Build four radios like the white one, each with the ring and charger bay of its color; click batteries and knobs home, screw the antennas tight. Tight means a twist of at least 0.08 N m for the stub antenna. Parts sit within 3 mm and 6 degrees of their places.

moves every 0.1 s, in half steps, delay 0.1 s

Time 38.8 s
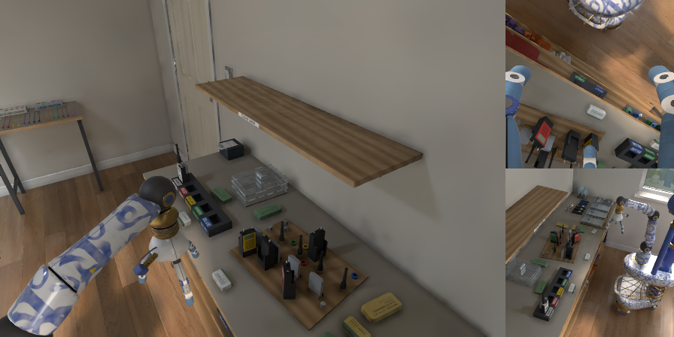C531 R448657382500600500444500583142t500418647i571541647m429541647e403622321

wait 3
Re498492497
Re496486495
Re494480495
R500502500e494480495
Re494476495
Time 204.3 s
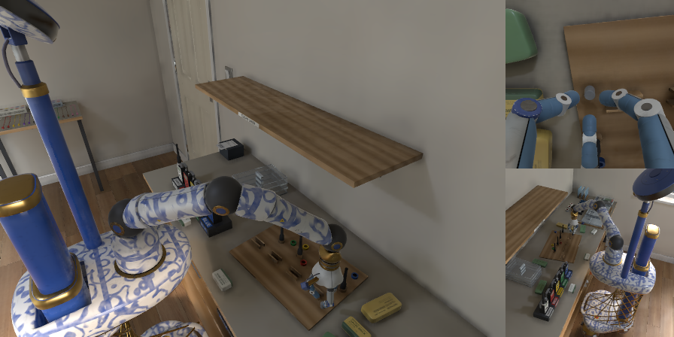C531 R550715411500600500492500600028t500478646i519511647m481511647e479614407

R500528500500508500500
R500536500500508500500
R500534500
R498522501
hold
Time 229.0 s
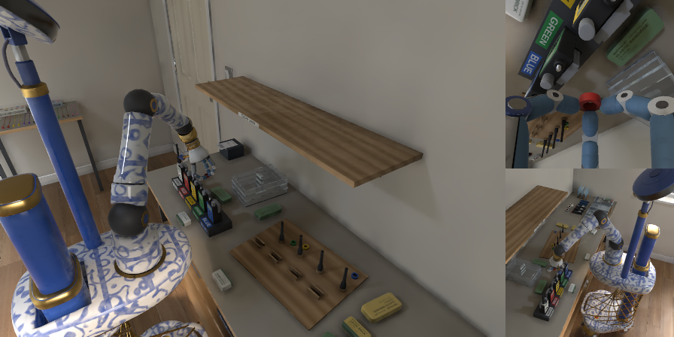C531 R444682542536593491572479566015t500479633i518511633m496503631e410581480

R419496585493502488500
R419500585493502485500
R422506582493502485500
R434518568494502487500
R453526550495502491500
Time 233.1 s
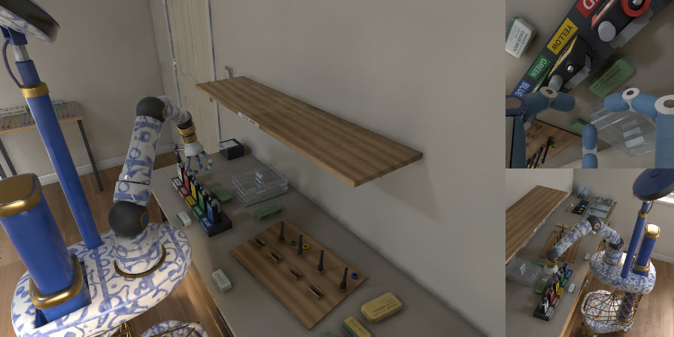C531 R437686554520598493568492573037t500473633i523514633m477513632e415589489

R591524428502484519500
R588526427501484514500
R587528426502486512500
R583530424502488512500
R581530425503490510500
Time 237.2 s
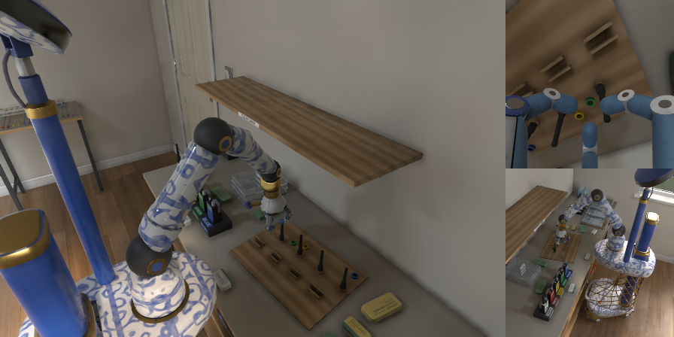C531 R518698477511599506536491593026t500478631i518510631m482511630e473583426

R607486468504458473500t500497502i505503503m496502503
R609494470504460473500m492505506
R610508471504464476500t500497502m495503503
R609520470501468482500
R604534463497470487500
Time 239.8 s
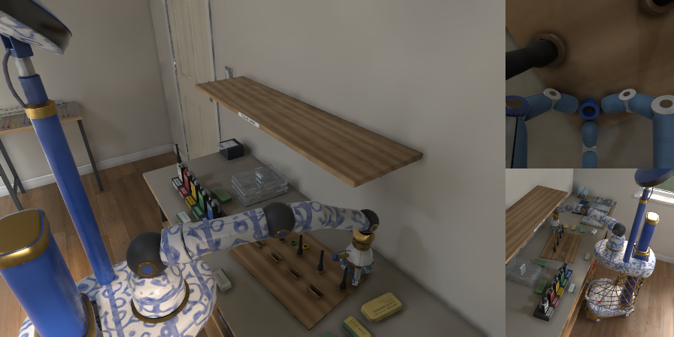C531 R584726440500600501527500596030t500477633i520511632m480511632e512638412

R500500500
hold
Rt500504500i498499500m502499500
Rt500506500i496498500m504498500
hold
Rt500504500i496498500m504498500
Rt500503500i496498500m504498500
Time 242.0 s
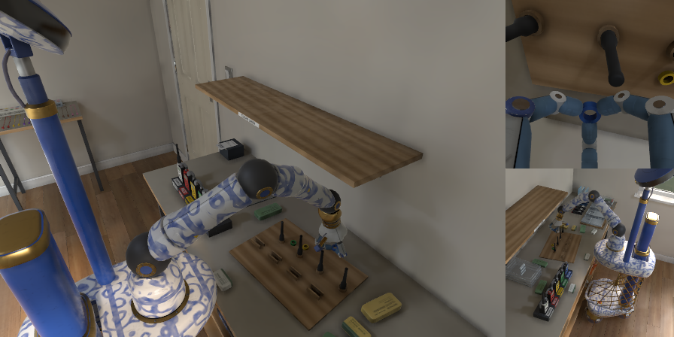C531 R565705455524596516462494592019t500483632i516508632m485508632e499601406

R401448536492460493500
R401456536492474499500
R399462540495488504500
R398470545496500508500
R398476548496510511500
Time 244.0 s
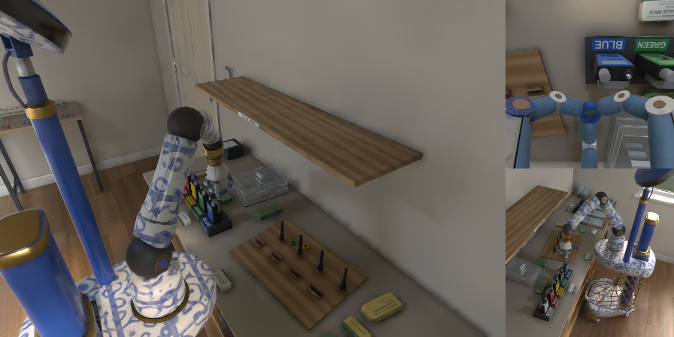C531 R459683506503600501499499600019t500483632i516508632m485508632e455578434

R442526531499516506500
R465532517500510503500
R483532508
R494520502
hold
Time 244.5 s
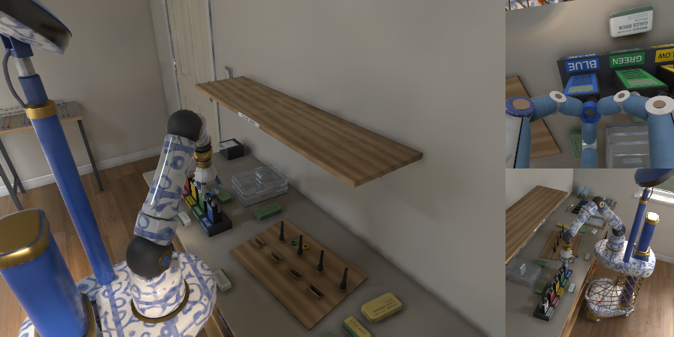C531 R447690512500600500509500600019t500483632i516508632m485508632e452584443

hold
R508508507
R512516511
R510520510
R504516505
R500514500
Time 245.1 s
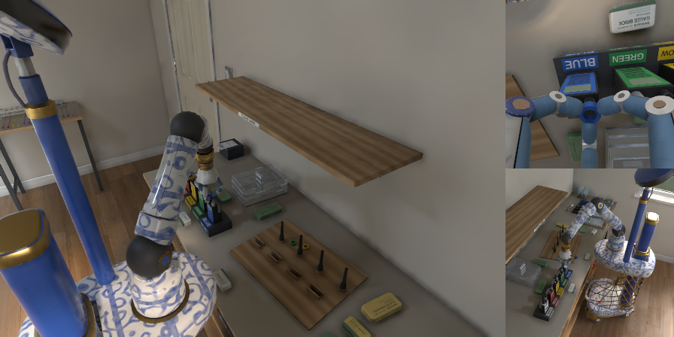C531 R449693514500600500509500600019t500483632i516508632m485508632e453586446

R499512498
R500512500m505496496
R500512500
R500510500
R500508500
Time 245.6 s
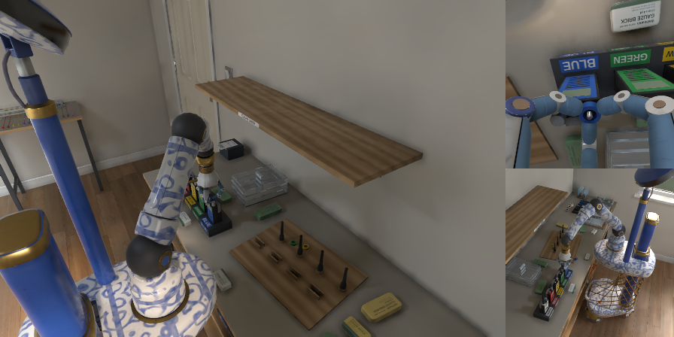C531 R449697514500600500509500600019t500483632i516508632m485508632e453587447

hold
hold
R500500500
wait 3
R500502500500502500500t500502500i496497498m504497498
Rt500501500i498499499m502499499
R500504500t500499500i500501500m499500500
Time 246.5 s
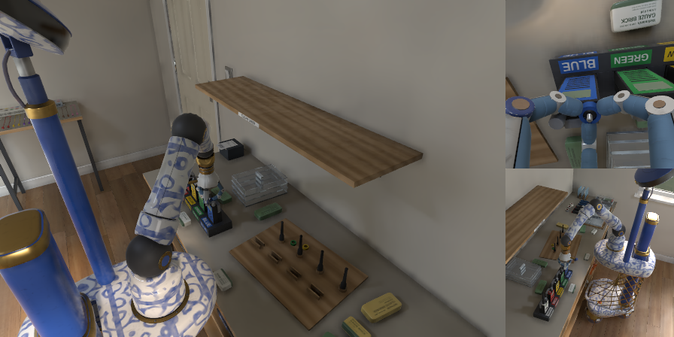C531 R449697514500600500510500600019t500483631i516508631m485508631e453588448

Ri501501500m499501500
Rt500498500i502501500m498501500
R500500500t500497501m498501500
R500484500t500496501i503502501m498501500
R502466499
R508454497m499501500
R515450493500504500500m499501501
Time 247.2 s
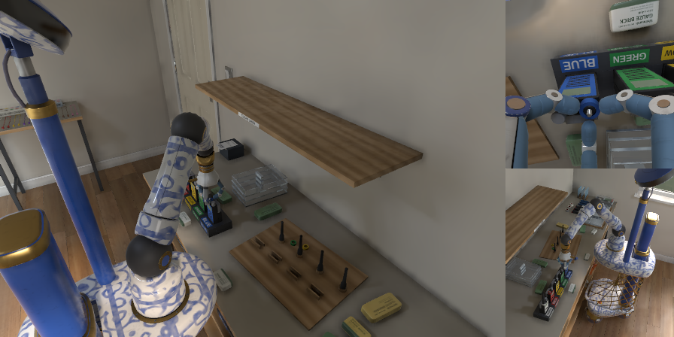C531 R449694514500600500510500600026t500478632i519510632m482510632e453586446

R533460487502508499500t500499501m499501501
R553472476503514498500m499501501
R576486467504520499500i500501501m499501500
R593494459506526498500
R603504456508528497500
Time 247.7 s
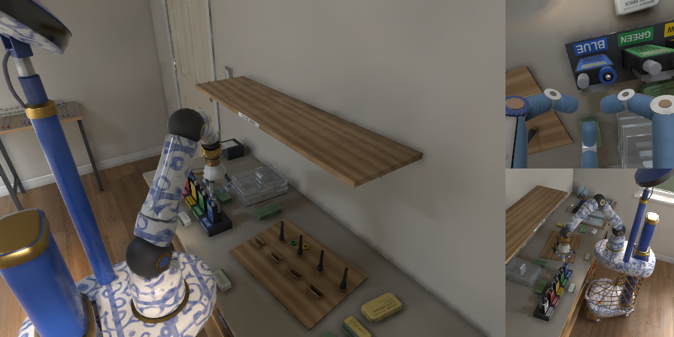C531 R460685509501600502519498598029t500477633i519511632m481511633e455581438

R603510453506528495500
R602514455506526495500
R602516455508526497500
R603516453509528495500
R603518453510528497500
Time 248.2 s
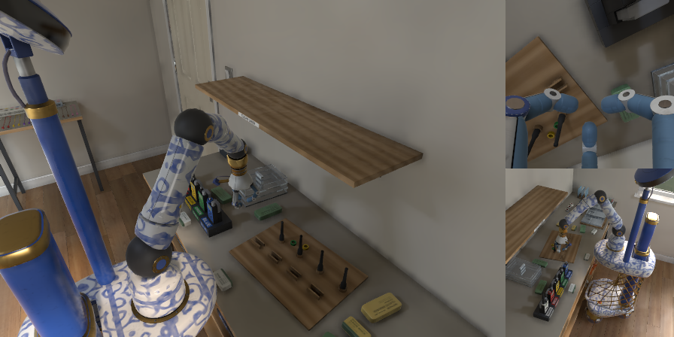C531 R487688498505600508543490590030t500477633i520511633m480511632e461579430

R603520456512526496500
R603522456512526496500
R602526457510524497500
R599528464508520501500
R590538472504514505500
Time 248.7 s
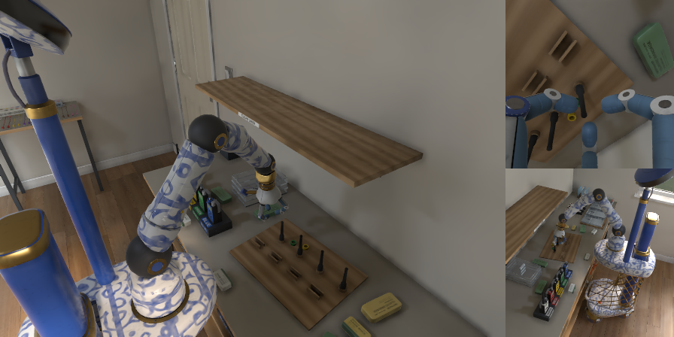C531 R514694486511598516562481576030t500477633i520512633m480511632e471581425

R579546480499506506500
R558558489493492508500
R537566496487480510500
R520572499485466510500
R509572498487458510500
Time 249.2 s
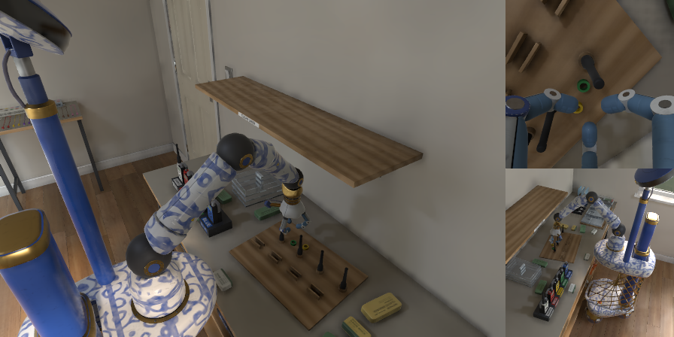C531 R532707482503599513563488577030t500477633i520512633m480511632e487595426

R503560498492468506500
R499544498495482504500
R498524501
R498508501500498500500
R500500500
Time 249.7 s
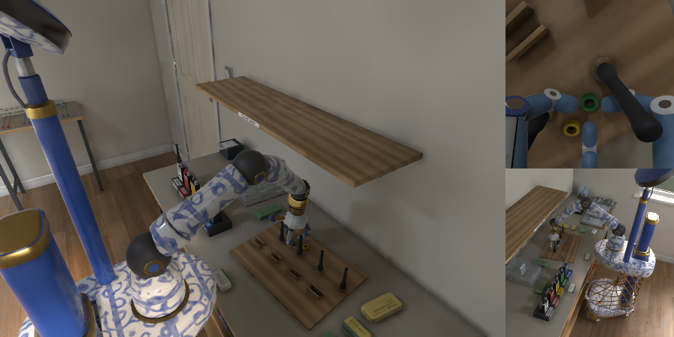C531 R533721481496600505544497590030t500477633i520512633m480511632e495607430

hold
R500502500500498500500
R503512500500496500500
R504522502502492499500
R504528502
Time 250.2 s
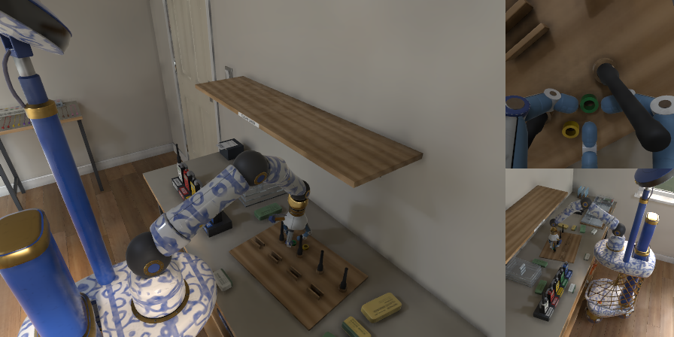C531 R533722481496600505542497590030t500477633i520512633m480511632e495608430

R501526502500496500500
R500516500
hold
hold
hold
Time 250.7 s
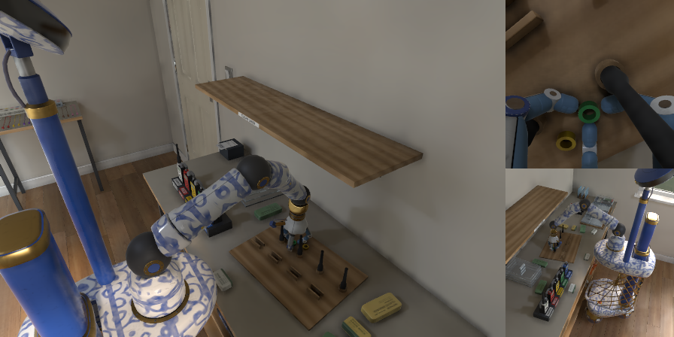C531 R534727482496600506539496592030t500477632i520512633m480511632e497612431

Rt500503500i498498500m502499500
Rt500505500i496497500m504498500
Ri496497500
Rt500504500i495498500m504498500
Rt500503500i495498500m504498500
Rt500500499i498499498m502499499
Rt500501498i496497496m504498497
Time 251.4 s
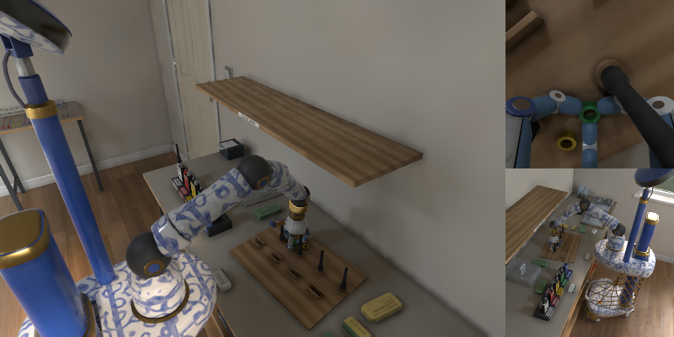C531 R534727482496600506539496592021t500482633i515509634m484510633e497612431

Rt500503497i494496495m506496496
R500498500i494497496
R500480500500502500500m505497497
R501458502502506499500i495498497
R501432504505520493500
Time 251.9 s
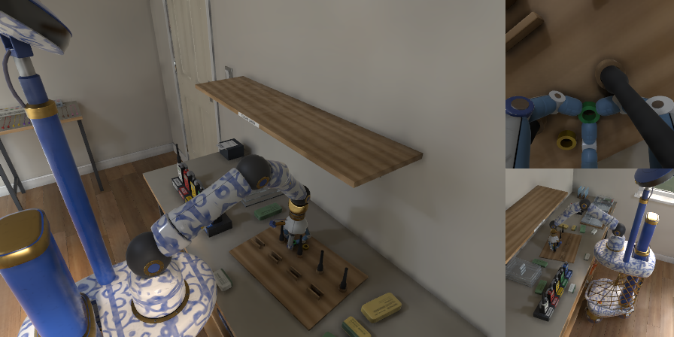C531 R534726482496600506540496592019t500482632i515508632m484508632e496611431

R499410506508532488500
R489402506515532483500
R481406505518524481500
R463420509515512483500
R447436517510500487500
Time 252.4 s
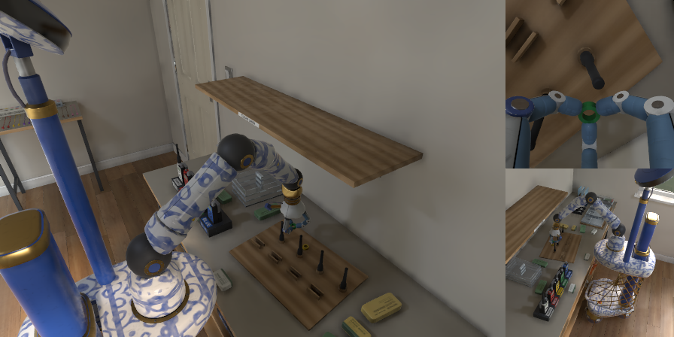C531 R532704483510598515558482580019t500482632i515508632m484508632e484592426

R427450527504492492500
R413460539499488496500
R403468549494486499500
R400474554490484503500
R400478554489484506500
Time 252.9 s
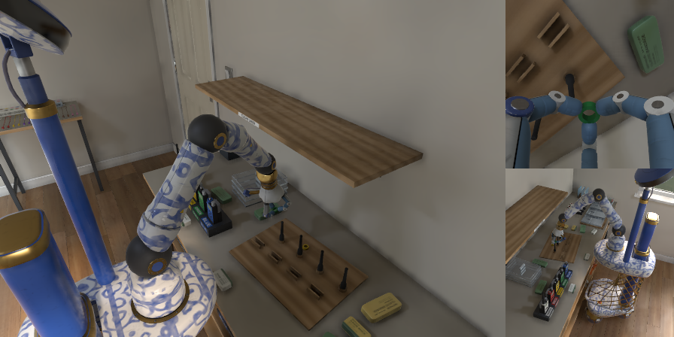C531 R513691491516597519551475582019t500482632i515508632m484508632e468580426

R401482556489484506500
R401484556491484507500e480504526
R400484557491482507500e484508528
R401484556491482507500
R400486557492482506500
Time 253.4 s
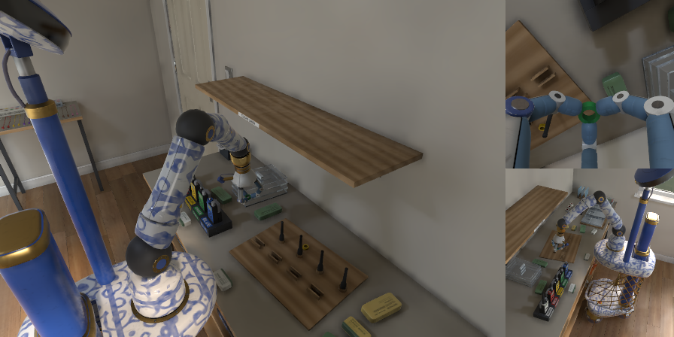C531 R487686506509599512539485591019t500482632i515508632m484508632e460580433

R400488557493484508500
R401488556495484507500
R400490557495482507500
R401492559495482507500i496497498
R404500556496484508500
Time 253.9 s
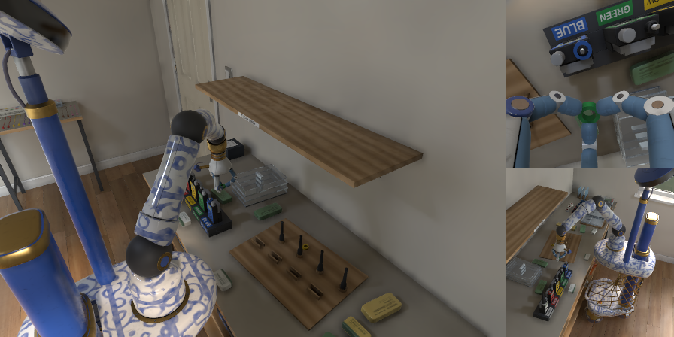C531 R460683520502600506525493597019t500482632i515508632m484508632e454584444

R409508552498484507500
R426518541499486506500
R444526529498490504500
R470532517
R486532508501498502500
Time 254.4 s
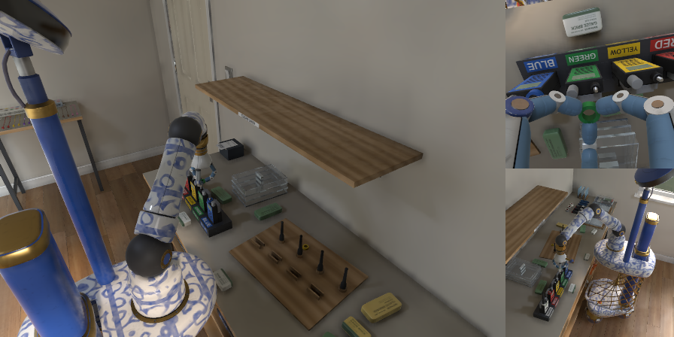C531 R439686532496600503513498599019t500482632i515507632m485509632e448594455

R495520504
hold
hold
R502500499
hold
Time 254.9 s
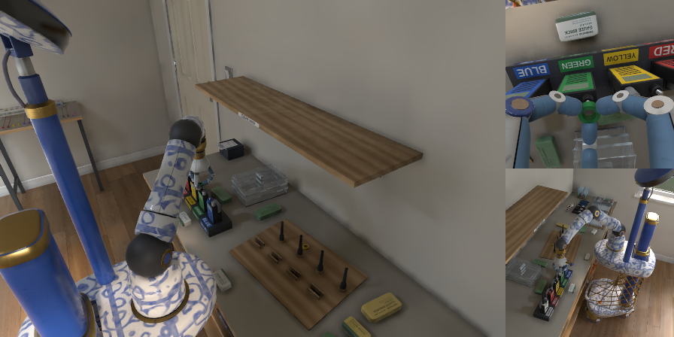C531 R437690534496600503512497599019t500482632i515507632m485509632e448596457

R500506500
R500512500498500501500
R500516500
R500516500
R499516498m504496497
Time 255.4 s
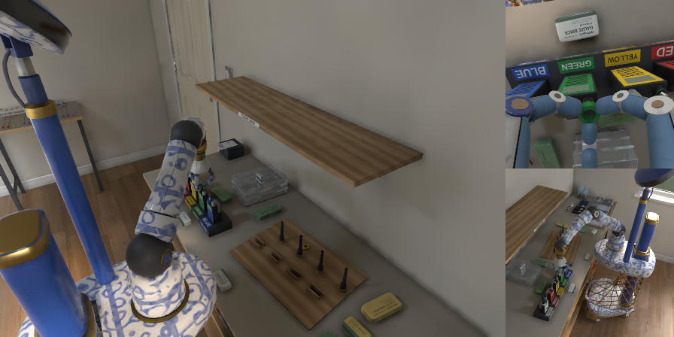C531 R437693534495600503512498599019t500482632i515507632m485509632e448597458

R502514499
R502512499
R500510500
R500510500
R500508500
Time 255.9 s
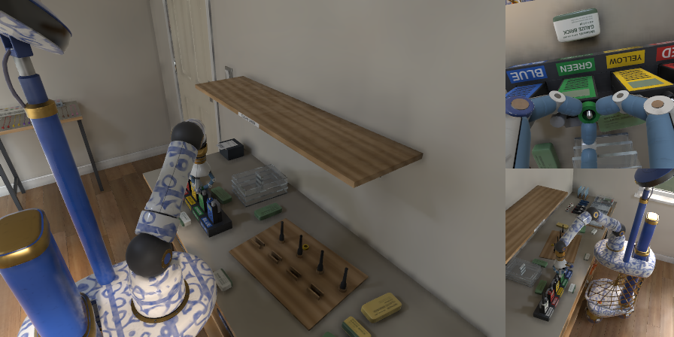C531 R437696533495600503512498599019t500482632i515507632m484508632e448598459

hold
hold
R500502500t500501500i497499499m502498499
R500502500500502500500t500500501i499500500m501500500
Rt500499500i501500500m499500500
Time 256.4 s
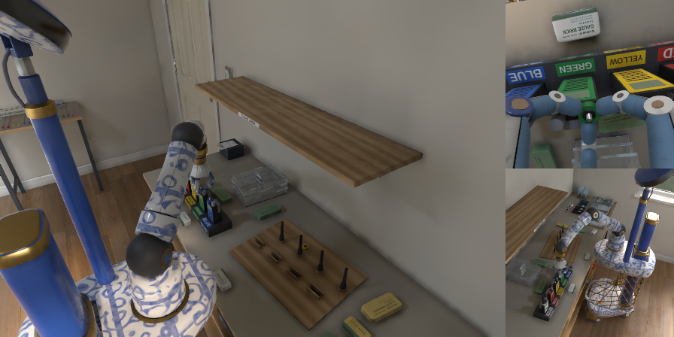C531 R437697534495600503512498599019t500482632i515508632m484508631e448599459

R500502500500500500500t500498500i502501500m498501500
Rt500497500i502501500m498501500
R502498499t500496500i503502500m497501500
R502482499m498501500
R502464499
R506452495t500499501i501501500m499501500
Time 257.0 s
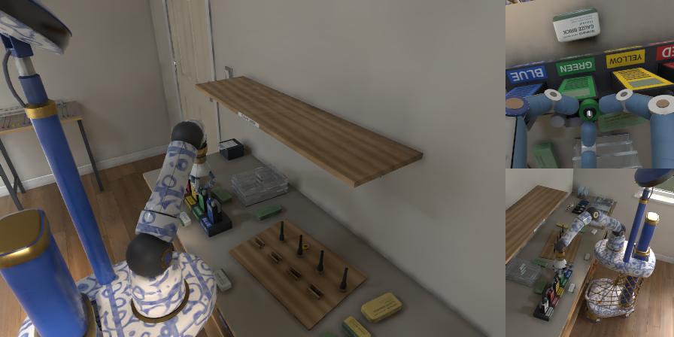C531 R437695533495600503512498599028t500478631i519510632m481510632e448598459

R515452490499504498500t500500501i501501500
R535460480498510497500i501501500m500501501
R553472468497516492500
R575482456495522491500i500501500
R591490448494526489500m500501500
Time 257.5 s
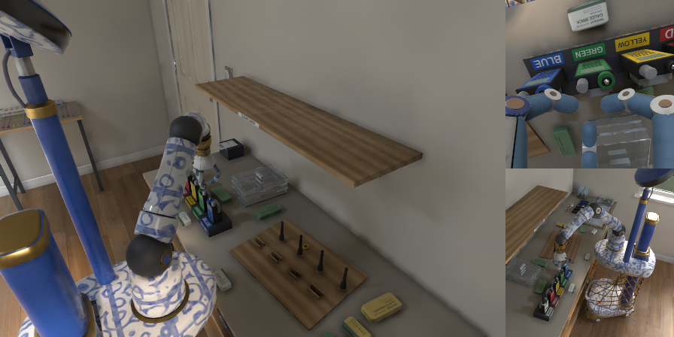C531 R446685528499600502520499598029t500477632i520511633m480511633e449592453

R599500444496528488500
R599506441494530487500
R599510441494530487500
R598512443496528485500
R598514443496528485500
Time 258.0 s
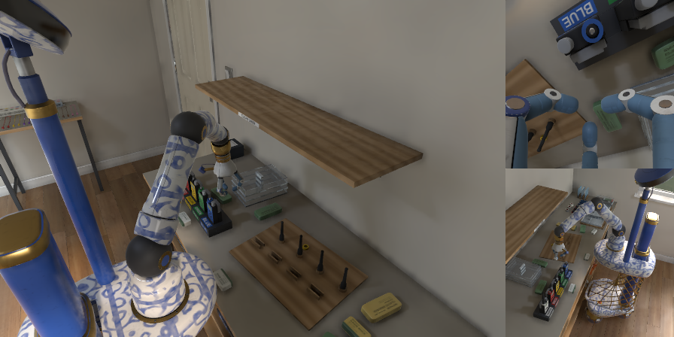C531 R472686513509600497545499589030t500477632i520511633m480512633e453586445

R598512443498530484500
R598512443498530484500
R598514443499528483500
R598518443498528481500
R596518444498528481500
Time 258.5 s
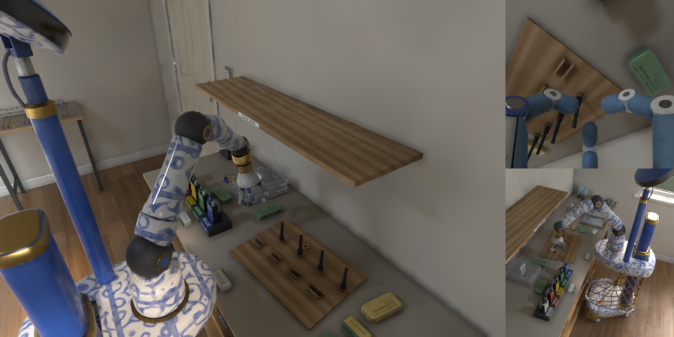C531 R498690498521597491566492574030t500477632i520511633m480512633e457584442

R597518445496528483500
R598520447498530484500e531520506
R598528450496532485500
R597536451494534489500
R590546456492536493500
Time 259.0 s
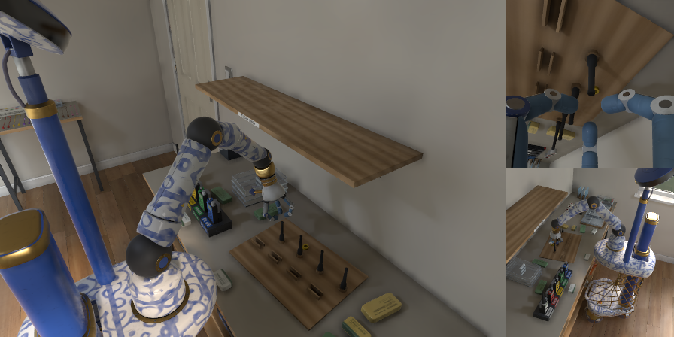C531 R524696484530593480583484554030t500477632i520511633m480512633e464589443

R584552461493542498500
R571552467494550499500
R557548475497554500500
R541540480498558497500
R529536485498560494500
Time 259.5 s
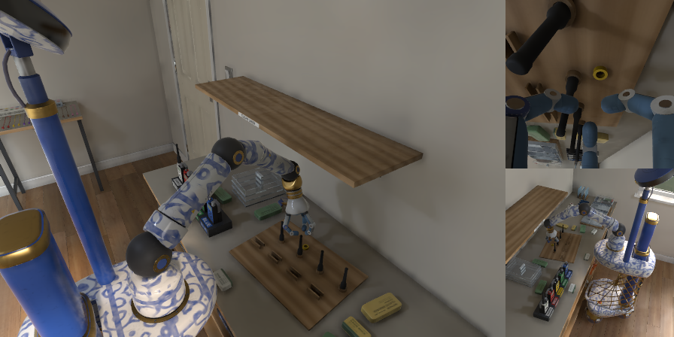C531 R542709475519592464598486514030t500477632i520511633m480512633e478607449

R520534489498556491500
R511534494500550490500
R506532498498536491500
R503530498498522494500
R502518499500510497500
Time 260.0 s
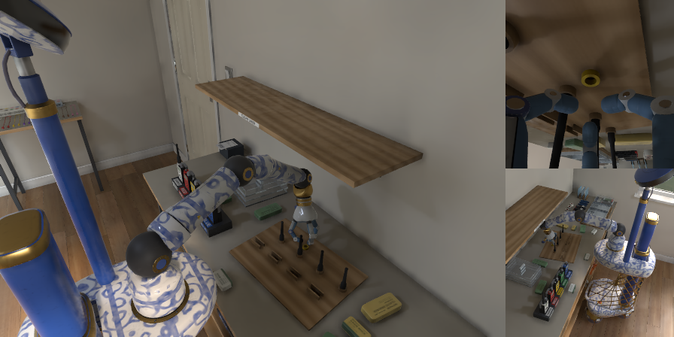C531 R546717472508590457594479472030t500477632i520511633m480512633e485624453

hold
hold
hold
R498514501t500497500i502501500m497501500
R498526501t500496500i503502500m497502500
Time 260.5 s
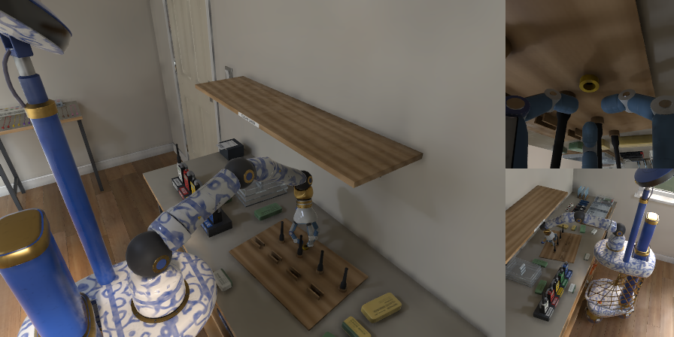C531 R546719472507590457593478470030t500477632i520511633m480512633e485626453

R500530503
R501526502
R500518500m499500500
hold
hold
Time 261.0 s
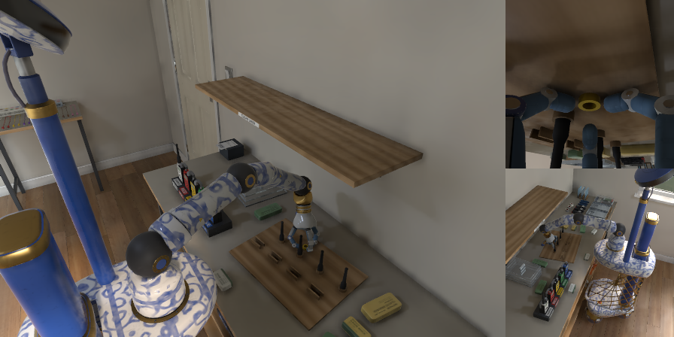C531 R546725473507590457593478470037t500474632i522513632m477513633e486631454

Rt500503501i498498500m502499500
Rt500505501i496497500m504498500
hold
Rt500504500i496498500m504497500
Rt500503500i496498500m504497500
Rt500498500i501500500m504497500
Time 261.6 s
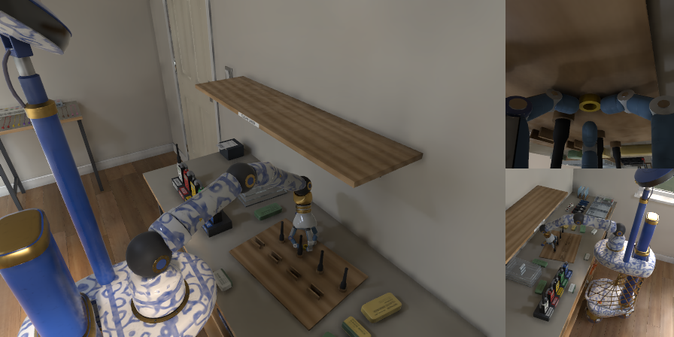C531 R546725473507590457593478470027t500479633i518511633m481511633e486631454

Ri501500500m505498500
Rm505498500
Rm505498500
Rm504497500
Rm504497500
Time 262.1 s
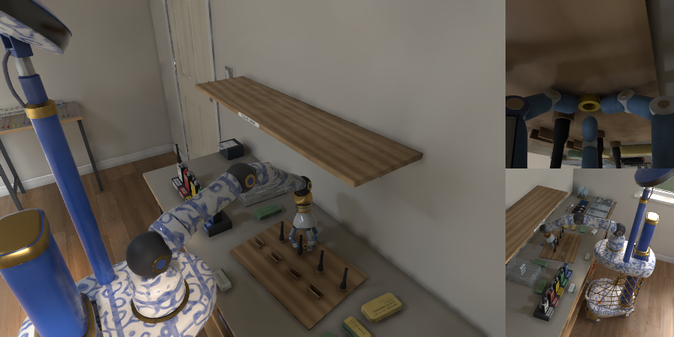C531 R546725473507590457593478470024t500477632i519511633m488507633e486631454

Rm505497500
Rm505497500
Rm505497500
Rt500502500i499499499m501500499
Rt500505499i496497498m503499497
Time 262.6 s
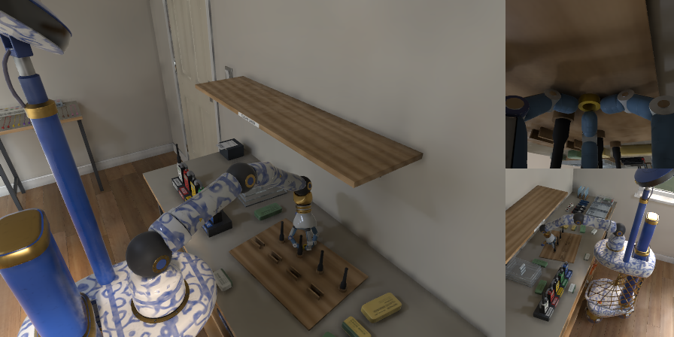C531 R546725473507590457593478470019t500477633i519511633m494503633e486631454

R499496498t500504499i496498498
R500482500t500503499
R500464500500494500500i496497499
R498452501500482503500i496497498
R495448504501468507500t500504498i496496498m503498498
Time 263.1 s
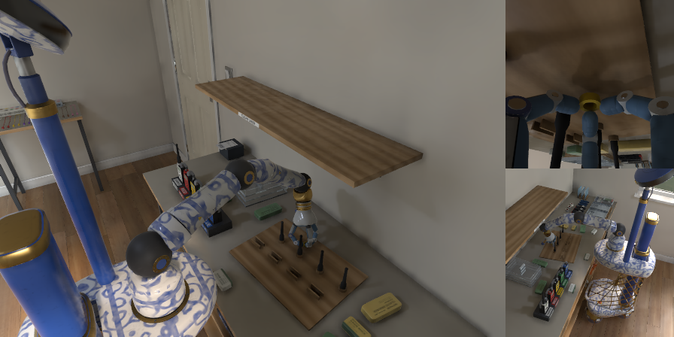C531 R546721473508590457594479473016t500479633i517511633m495503631e485628454

R492450506502456509500i496496497
R488454507503448508500
R477454510502444503500t500505497i495495496
R468454511500444500500i494495496m504497497
R454452513500450497500i494494496
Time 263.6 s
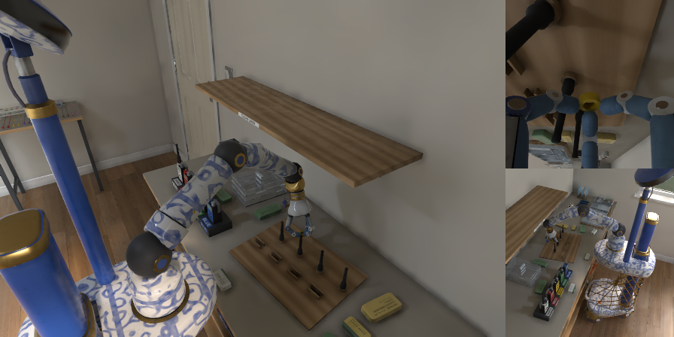C531 R543708475521591465597483515016t500479633i517511632m495503632e479610451

R444448516503458495500
R429444521506466498500m504498497
R418446525507472499500m502500499e447432466
R409456534507478502500
R406466542505486503500
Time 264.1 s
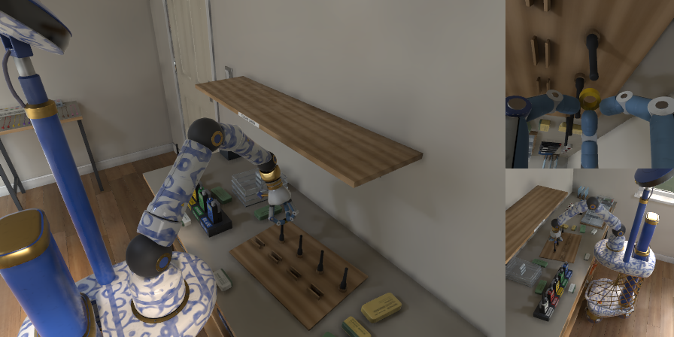C531 R525695481534592479586479546014t500479633i517511632m497502630e465590444

R405474548502490506500
R405480548502492506500
R403484549501492504500
R403486552498492501500i495493496m501500500
R403488552499494498500
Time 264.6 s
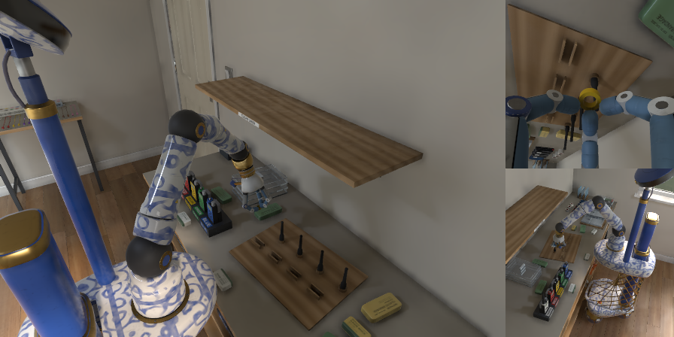C531 R500689493532593484582480554014t500479633i517511632m497502630e453583443

R403488552498494497500
R403488552496494495500
R403488552495494494500
R403490552494494489500t500506496i495492495m500500501
R403490552493492488500
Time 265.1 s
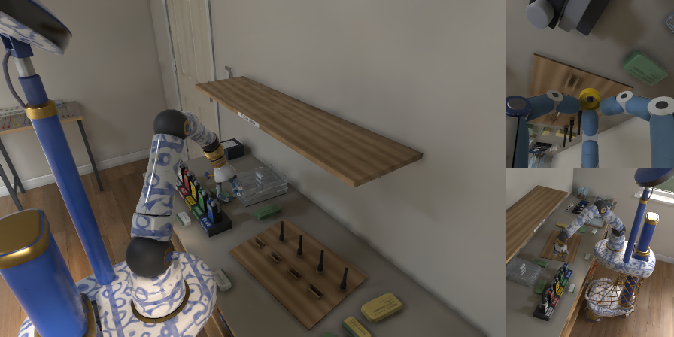C531 R475686507538591483578478559014t500479633i517511632m497502631e441585448

R407492551492494486500
R417492543493494485500
R437494533494496487500
R458494521495498491500
R480498511
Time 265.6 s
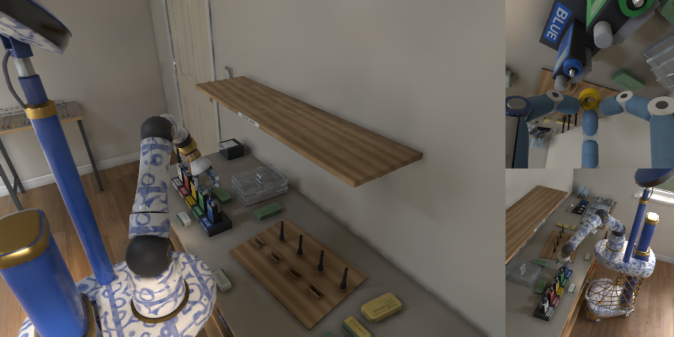C531 R454683518549585480572473564014t500479633i517511632m497502631e428593457

hold
hold
hold
hold
R500498500500498500500 B499502500
B497508501
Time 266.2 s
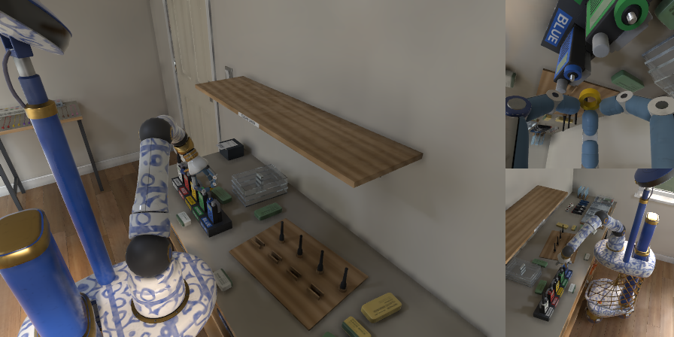C531 R453683518550584479572473564014t500479633i517511632m497502631e426595459

B494517502
B491525503
B490530504
R500500500 B489531504
B490528503
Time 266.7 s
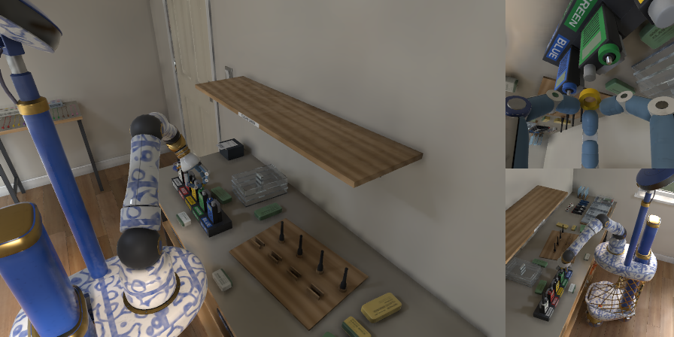C531 R442683526550584480571473565014t500479633i517511632m497502631e418595465

B492523503
Rm499501501 B495515502
B498508501
B502509500
B507520499
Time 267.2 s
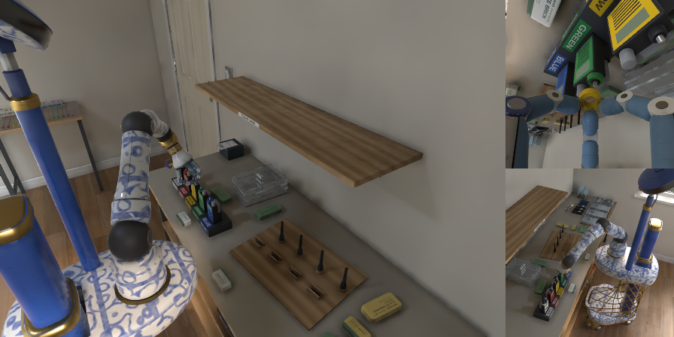C531 R434683532551584481570473566014t500479632i517511632m497503632e409595472

Rt500506497i495493496m503497496 B510532499
B512538499
B511537500
Ri495492496m501500500 B509529499
B505517500
